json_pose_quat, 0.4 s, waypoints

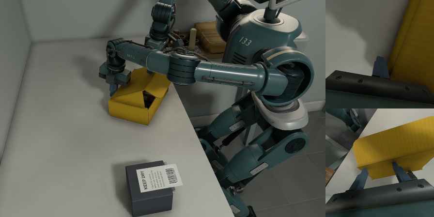R 415 -45 154, 12 -8 -99, 46 89 -1, 70. L 576 -32 38, 14 -7 -99, -89 43 -16, 0. Base. Camera 508 917 718, -11 -77 -62, -99 11 3
{"right": {"position": [0.415, -0.045, 0.154], "rotation": [0.067, 0.237, 0.969, -0.023], "gripper": 0.070}, "left": {"position": [0.576, -0.032, 0.038], "rotation": [0.042, -0.531, 0.843, -0.068], "gripper": 0.000}, "base": [0.000, 0.000, 0.000]}

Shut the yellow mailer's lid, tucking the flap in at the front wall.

{"right": {"position": [0.412, -0.042, 0.169], "rotation": [0.066, 0.238, 0.969, -0.021]}, "left": {"position": [0.569, -0.028, 0.033], "rotation": [0.037, -0.534, 0.843, -0.061]}}
